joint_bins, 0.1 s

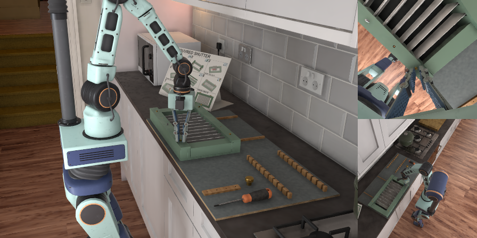R joints -22 8 -26 139 6 35 -69, 329 -15 91, -1 0 -100, 88 -48 -1, 13. Torso joints 424. Base. Camera -135 -1335 712, 30 88 -36, 95 -32 1

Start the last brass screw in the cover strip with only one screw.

128 128 128 128 128 128 129 25 128 128 128 128
